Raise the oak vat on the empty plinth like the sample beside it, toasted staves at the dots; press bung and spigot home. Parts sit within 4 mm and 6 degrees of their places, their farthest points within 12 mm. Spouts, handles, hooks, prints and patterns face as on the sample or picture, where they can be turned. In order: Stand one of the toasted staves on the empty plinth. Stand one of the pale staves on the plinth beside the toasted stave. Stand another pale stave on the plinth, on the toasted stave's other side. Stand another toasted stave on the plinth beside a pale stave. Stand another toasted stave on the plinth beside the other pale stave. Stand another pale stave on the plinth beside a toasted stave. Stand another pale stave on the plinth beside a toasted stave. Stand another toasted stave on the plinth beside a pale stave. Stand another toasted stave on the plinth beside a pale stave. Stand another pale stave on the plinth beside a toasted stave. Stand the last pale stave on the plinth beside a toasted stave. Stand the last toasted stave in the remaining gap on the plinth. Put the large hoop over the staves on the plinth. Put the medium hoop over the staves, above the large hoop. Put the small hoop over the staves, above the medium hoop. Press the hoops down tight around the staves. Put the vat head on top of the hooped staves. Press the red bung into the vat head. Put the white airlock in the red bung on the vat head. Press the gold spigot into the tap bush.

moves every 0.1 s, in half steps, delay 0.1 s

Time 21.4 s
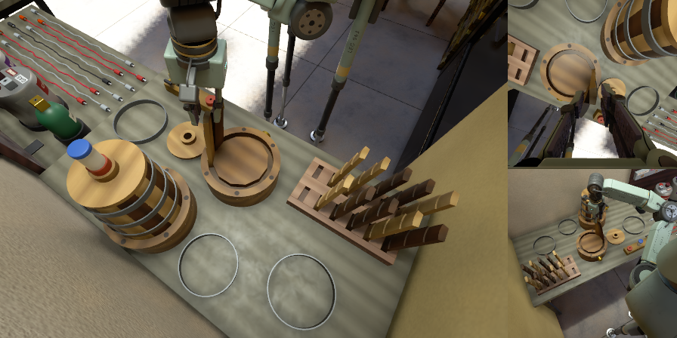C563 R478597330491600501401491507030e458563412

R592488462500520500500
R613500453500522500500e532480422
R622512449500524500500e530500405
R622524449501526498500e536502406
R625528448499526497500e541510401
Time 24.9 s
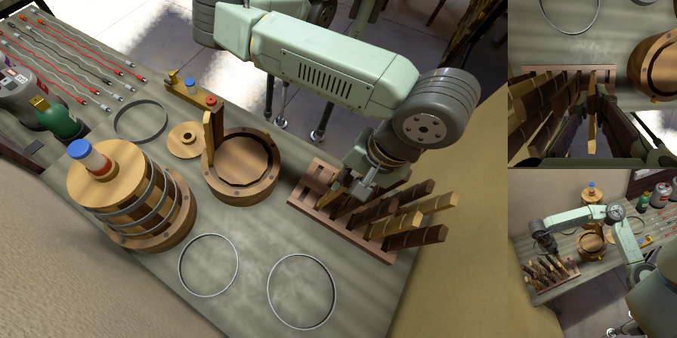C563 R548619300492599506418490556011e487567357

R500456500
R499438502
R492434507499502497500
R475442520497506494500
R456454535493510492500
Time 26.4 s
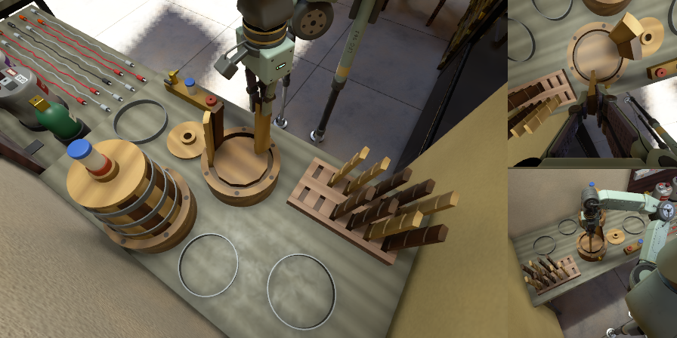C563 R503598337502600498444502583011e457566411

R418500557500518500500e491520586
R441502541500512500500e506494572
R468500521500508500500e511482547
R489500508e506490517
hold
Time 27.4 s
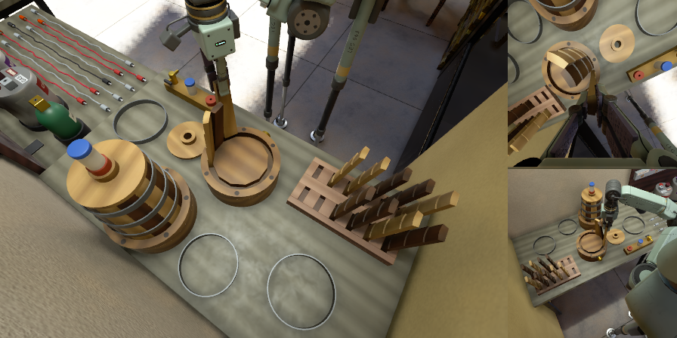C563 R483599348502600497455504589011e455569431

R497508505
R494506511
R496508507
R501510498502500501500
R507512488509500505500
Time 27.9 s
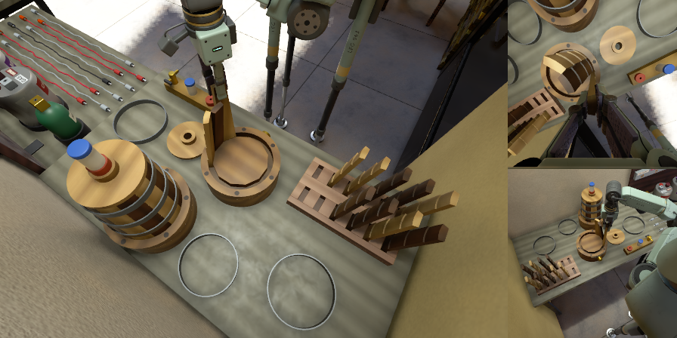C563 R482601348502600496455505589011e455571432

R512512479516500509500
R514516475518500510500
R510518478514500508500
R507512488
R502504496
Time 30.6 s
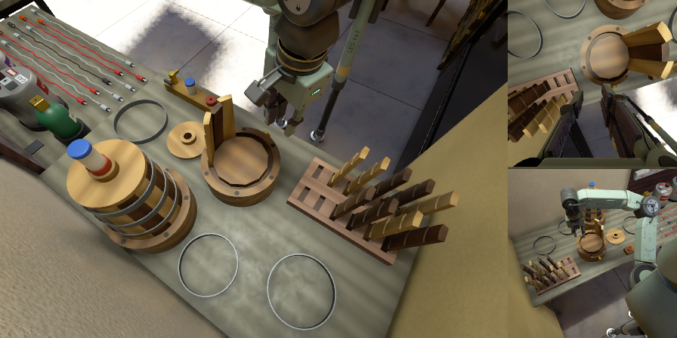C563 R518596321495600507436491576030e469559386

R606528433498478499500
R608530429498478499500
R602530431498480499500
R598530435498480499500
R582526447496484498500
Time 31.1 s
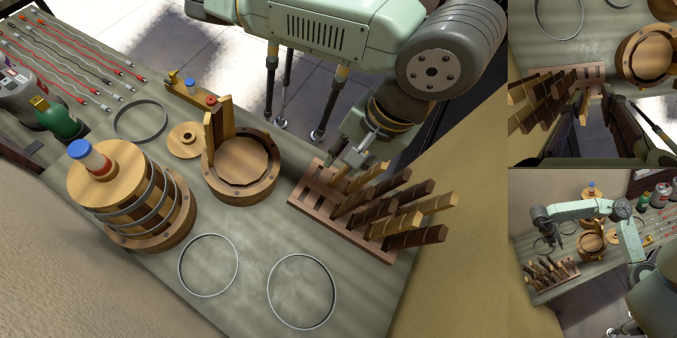C563 R546603303494600506423491563030e487561361

R558520461496488498500
R528510479498494499500
hold
hold
hold
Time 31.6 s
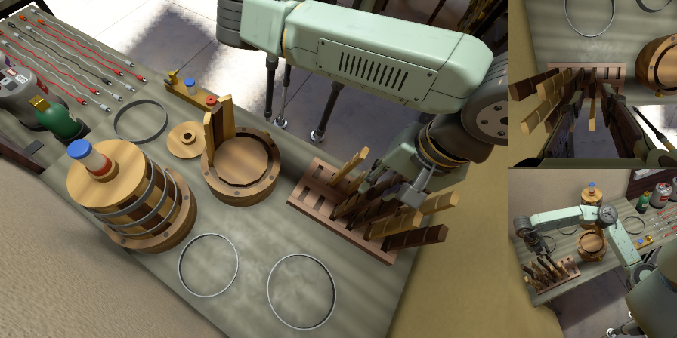C563 R559607294494600505417492555030e498563352

hold
hold
R497524501
R496548500
R495558502501500503500
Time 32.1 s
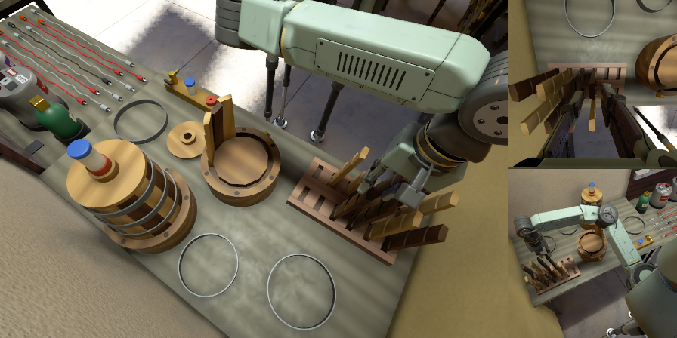C563 R559609294494600504417493555030e497564352

R496548503502500505500
R498528504
hold
hold
R498500499500500500470
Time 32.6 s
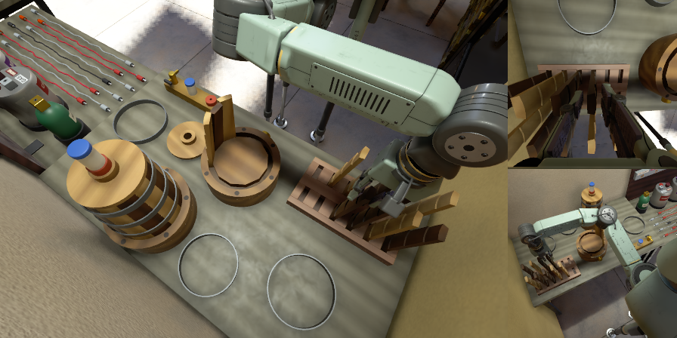C563 R558619294491599505417490555030e496567351

hold
R500500500
hold
hold
hold
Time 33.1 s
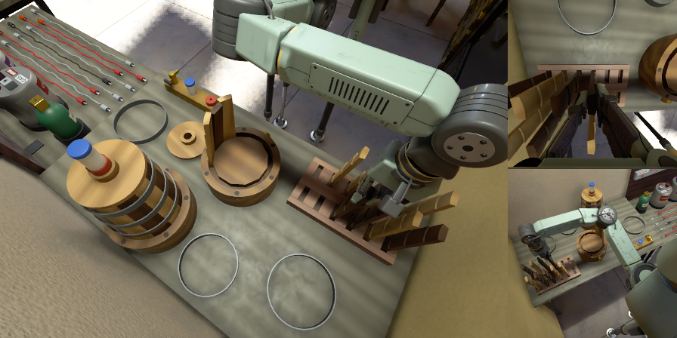C563 R558619294491599505417490555012e496568351

hold
hold
hold
hold
hold
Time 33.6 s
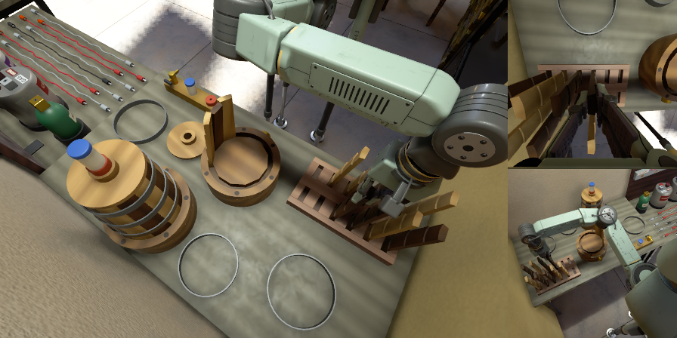C563 R558619294491599505417490555011e496568351

hold
R500476500
R500454500e508488502
R495436502501498498500
R486436504499494497500
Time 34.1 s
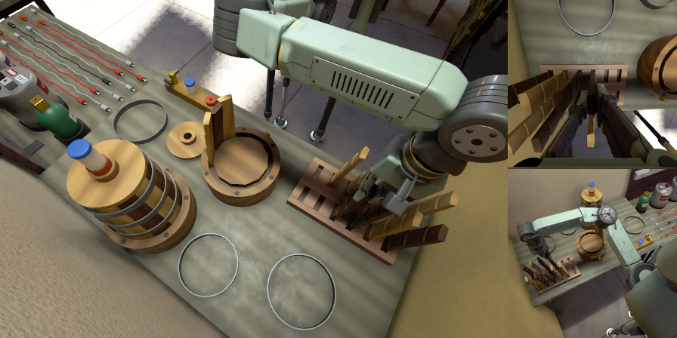C563 R558614294491599505417490555011e497566351

R460444510497486494500
R433458518495476493500
R401466525496466491500
R382470531498458495500
R372478532500456496500
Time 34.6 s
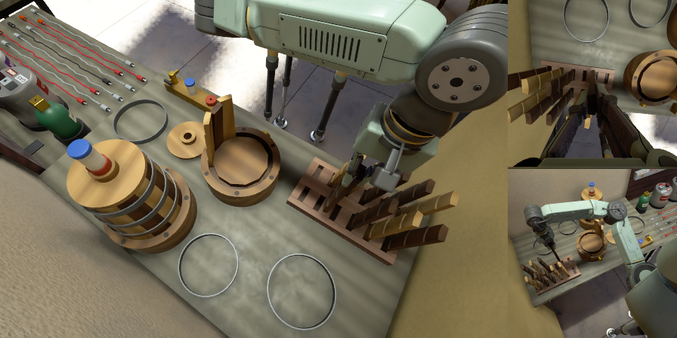C563 R544601298496600501409496541011e486563360

R370488533501454498500
R366496536501452498500
R366500536501452498500e438518580
R366500536502452496500e447514580
R369500535502452496500e460500581
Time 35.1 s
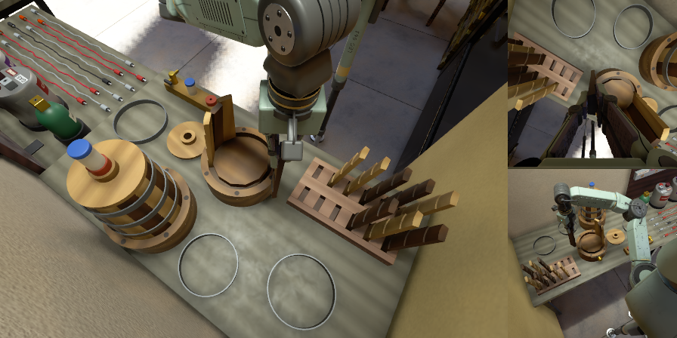C563 R510598307500600500400500500011e466569380

R371500534502452496500e467502573
R377500533501456498500e476494569
R399500526501464498500e484494553
R428500519501472498500
R463500509500484500500
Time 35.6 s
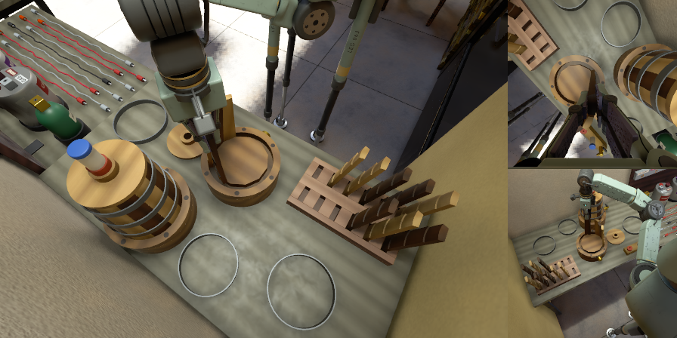C563 R478598316503600501408503462011e458569398

hold
hold
hold
hold
hold
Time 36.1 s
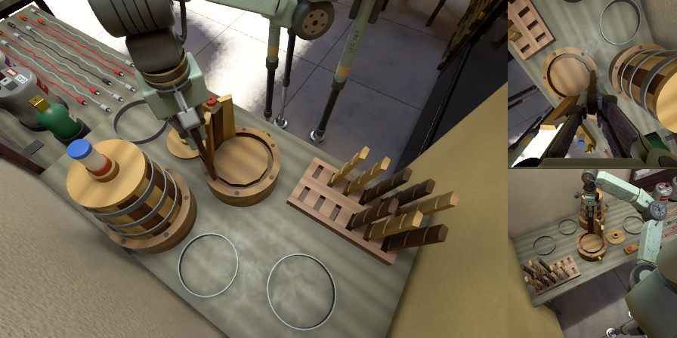C563 R474598317503600501410503456011e458570399

R499504513
R500508525500498500500
R500512521
R501512507
R495510497
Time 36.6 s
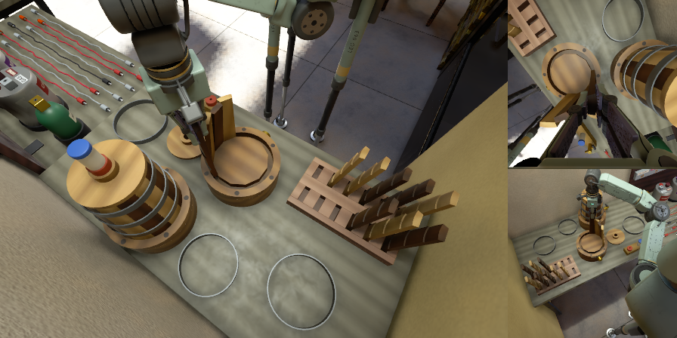C563 R474600320503600501411503455011e456571403

R489506494
R493506496
R502510501
R512512507495500509500
R521514512494500515500
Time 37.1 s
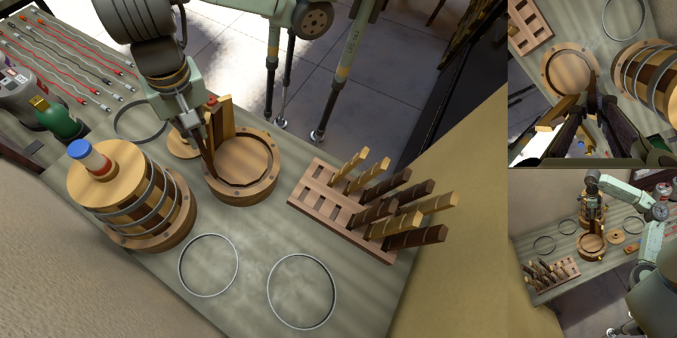C563 R473602320504600502411504455011e456572402

R525516514493500517500
R522518510494500515500
R512512507
hold
hold
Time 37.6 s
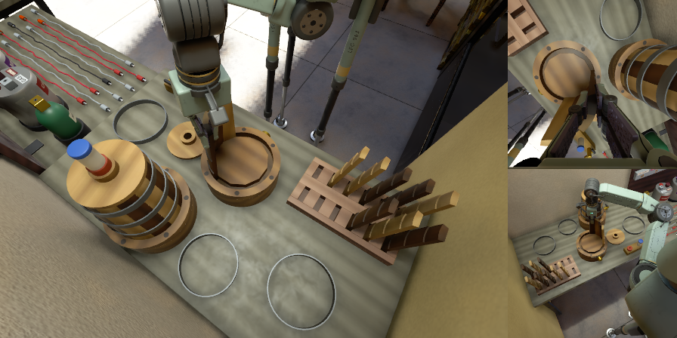C563 R478606322492600496411491455011e455571407

hold
R500502500500500500515
hold
hold
hold
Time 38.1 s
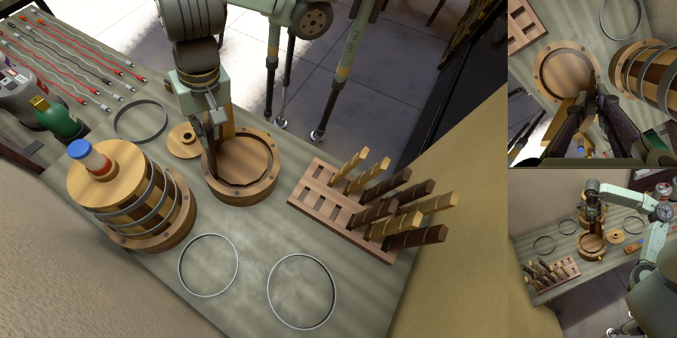C563 R478606322492600496411491455018e455571407

hold
hold
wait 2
R503472499
R506446501500500500504
R517442498500504500500
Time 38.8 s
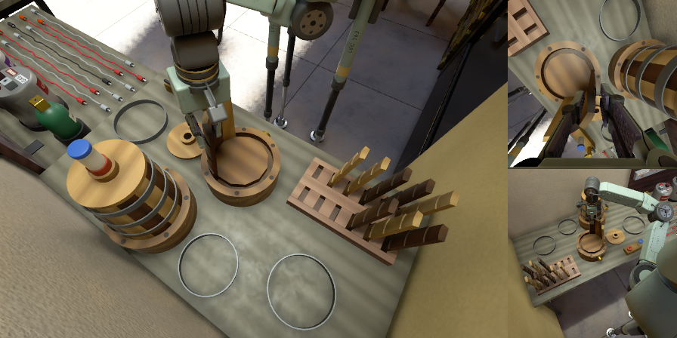C563 R478604322492600496411491455026e456570407

R530456491500508500500
R555472480500518500500
R581484469500526500500
R604494461500534500500
R610500458500536500500
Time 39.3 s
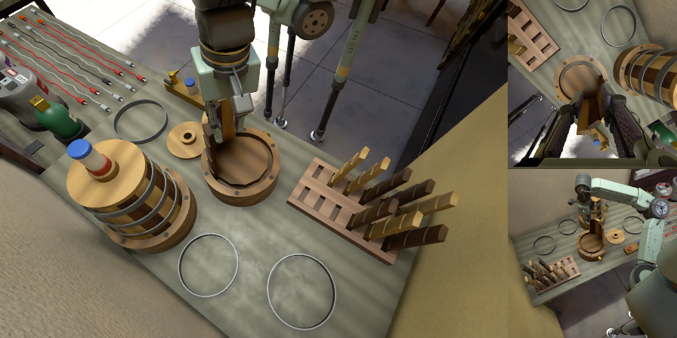C563 R492594318492600497405491469030e461562400

R613508457501538498500e541490418
R616514455499540497500e543504410
R615520454498540499500e549508411
R616522455498540499500e555514409
R616522455498538499500e564508414
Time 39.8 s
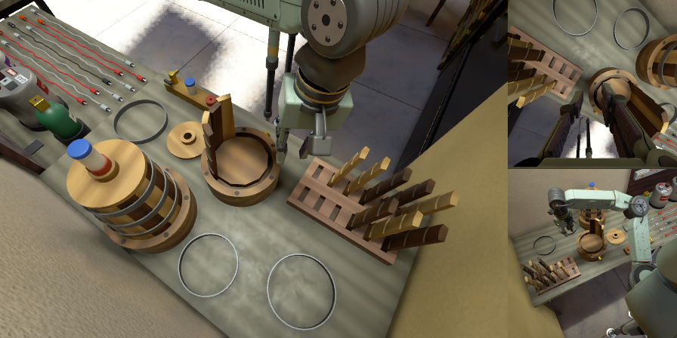C563 R522597306491600500400491504030e474558378

R612524454500538500500e571500425
R612524454498540499500
R612526454498538499500
R611528456498538499500e578528429
R606528458498536499500e576538432
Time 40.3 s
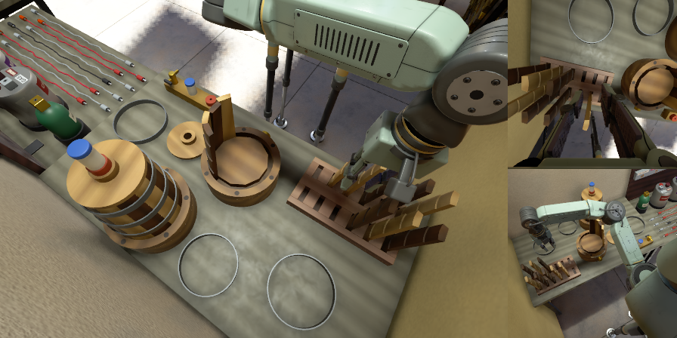C563 R549602295492600503407491535030e493559358

R583524466498528499500e565524453
R559516476498520499500
R527508488498512499500
R507504495
hold
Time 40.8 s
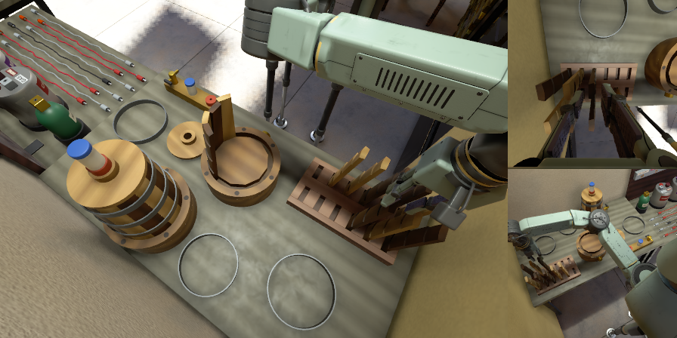C563 R568608287493600505417492556030e509564346

hold
R499522502
R497546501
R495556502502500501500
R495546502503500504500
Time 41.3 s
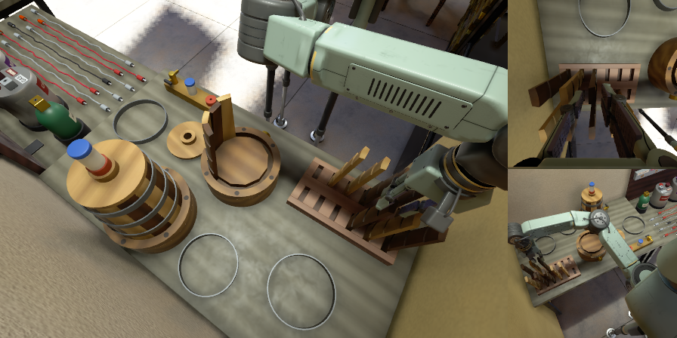C563 R568614288493600504417492555030e507566346

R498528504
hold
hold
R498500499500500500470
hold
hold
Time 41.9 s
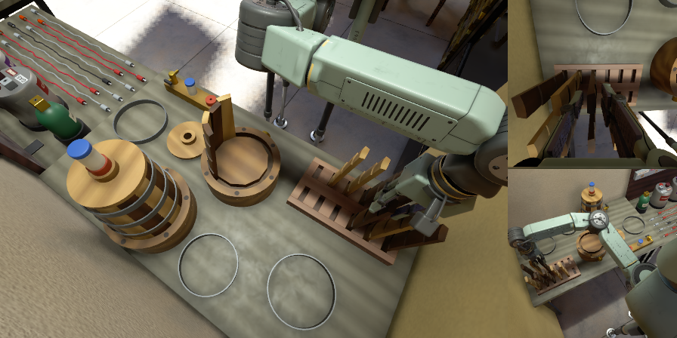C563 R568619288492600505417490555030e506568345

hold
hold
hold
hold
hold
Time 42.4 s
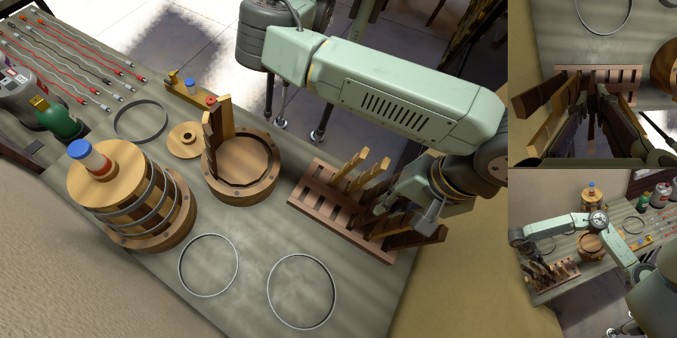C563 R567619288492600505417490555012e506569345

hold
hold
hold
hold
R500478500
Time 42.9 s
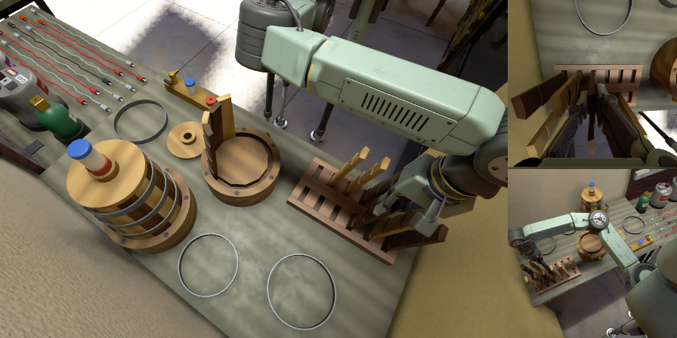C563 R567619288492599505417490555011e506569345

R500456500
R498440504
R492436507499504497500
R474444522497512494500
R455458539493520492500
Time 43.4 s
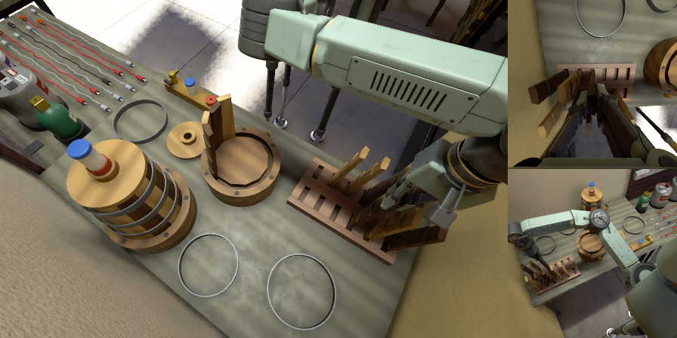C563 R567608289492600505418491556011e507564347

R432464561495528493500e411486558
R415466574497534496500e402502562
R404476582499538497500e402504574
R401486585499542497500
R399494588499542497500
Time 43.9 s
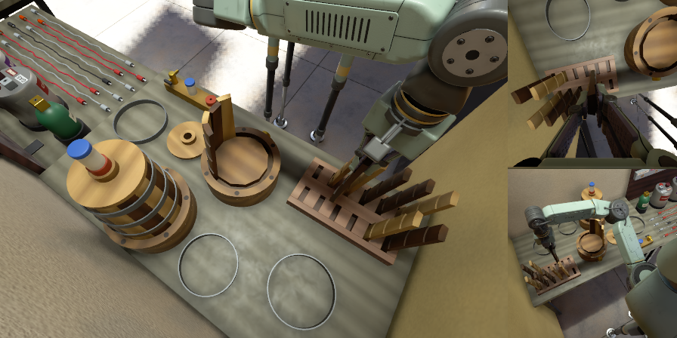C563 R549599304498600501434498575011e485561362

R402498587501542498500
R402502587501542498500
R402502585500542500500e436510616
R400502586498542499500e442518621
R402500585498540499500e454518625
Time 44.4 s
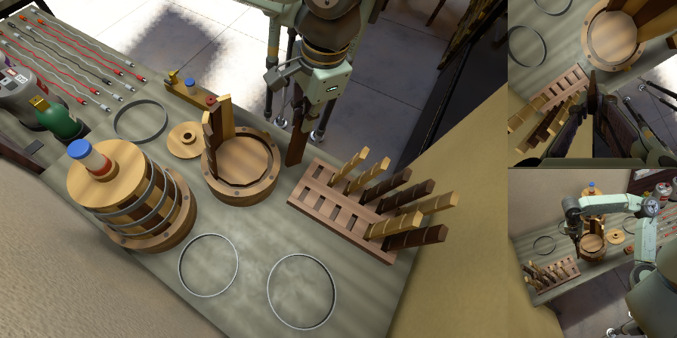C563 R526598325501600499464501593011e465561393

R402500585498540499500e464520627
R407500581500540500500e478518623
R423500565500532500500e493506608
R448500544500522500500e502500574
R473500524
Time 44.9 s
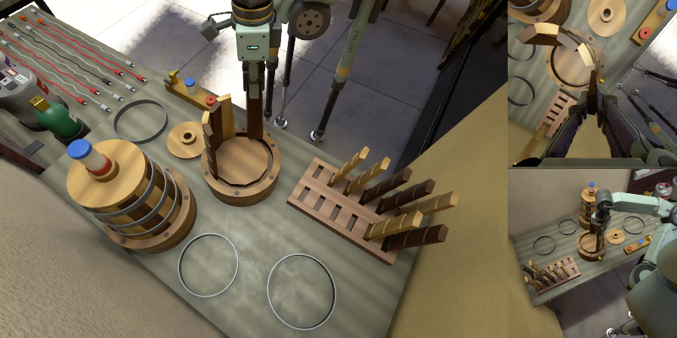C563 R500598348501600496501504600011e457565425

hold
hold
hold
R487504495
R478510490
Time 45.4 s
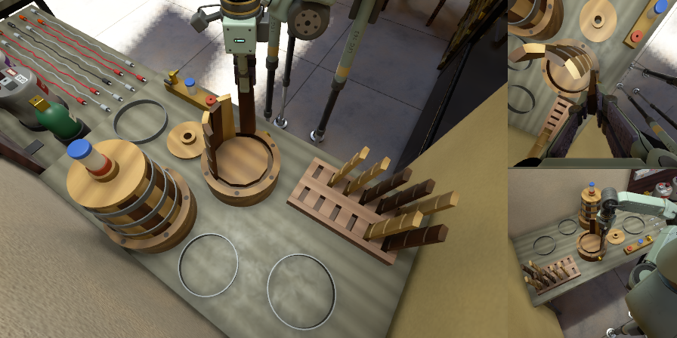C563 R496598351500600496506504600011e457565429

R482512492
R493512496499500502500
R499508506
R500506512
R501508507
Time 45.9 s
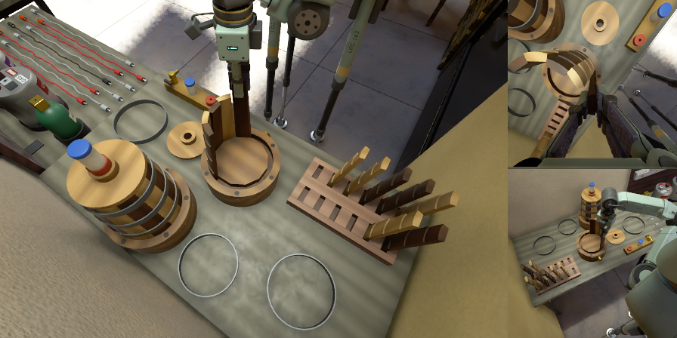C563 R493601349500600496505504600011e456567430

R501510498503500499500
R499512486510500499500
R498512474516500500500
R499516472518500501500
R499518477514500499500
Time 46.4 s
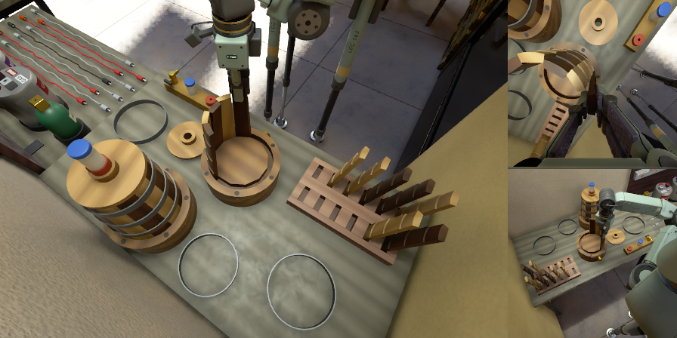C563 R493603348500600502506498600011e456566426

R498512487507500499500
hold
hold
R500502500499500502515
hold
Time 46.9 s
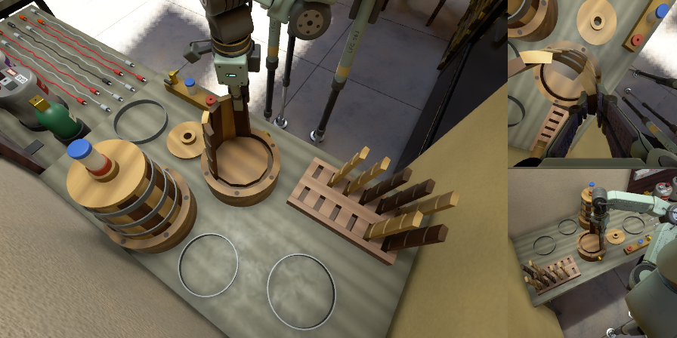C563 R493606345501600509506491599011e457565420

hold
hold
hold
hold
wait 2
R501470498
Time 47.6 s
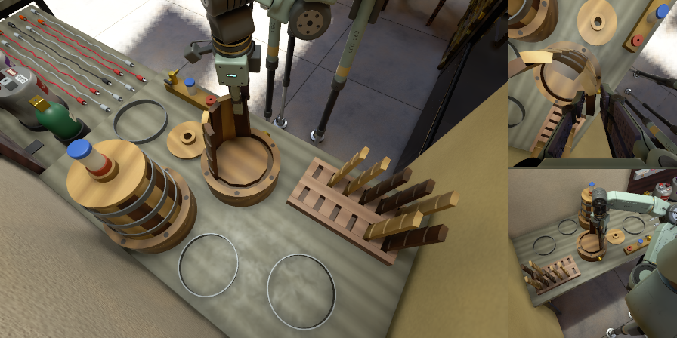C563 R493606345500600508506492599026e457565420

R503444495500498500504
R511442488500494500500
R526458482500490500500
R552474472500478500500
R579484461500464500500e517488425
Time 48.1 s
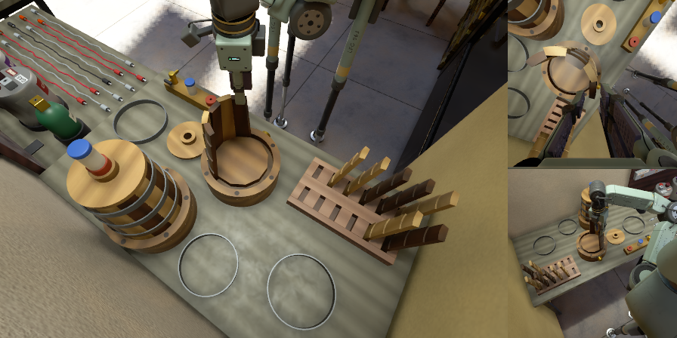C563 R495596343500600508502492600026e459560416

R603498454500454500500e521494404
R617512450500448500500
R619522454498448499500
R619528454499448497500
R619534454499448497500
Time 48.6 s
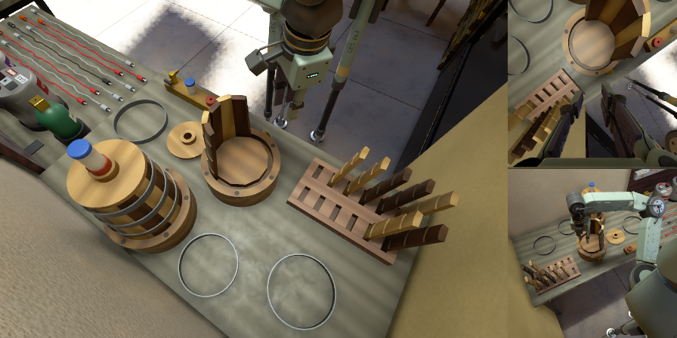C563 R521596331496600508463491592030e466557393

R619538454498448499500e556516394
R616538459498448499500
R608534461499452497500
R587528466499462497500
R564522476498472499500
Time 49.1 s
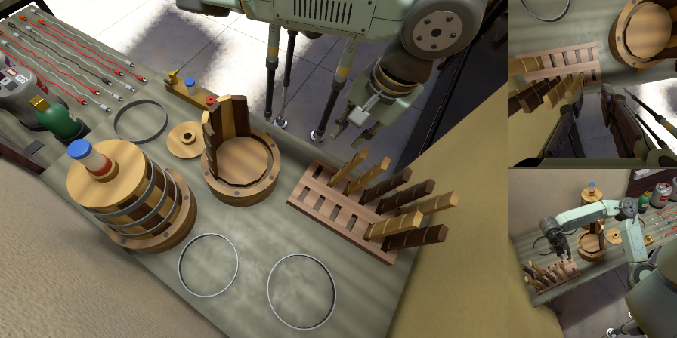C563 R549604321494600506428491569030e482560366

R532512488498486499500
R509504496
hold
R498500499498500499500
R500504500
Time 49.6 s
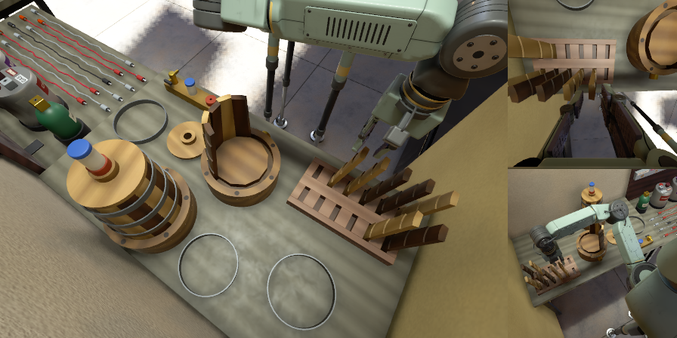C563 R560608317493600505417492555030e488562360

R499522502
R497544501
R495554502502502501500
R496550503503502504500
R499530502503500504500
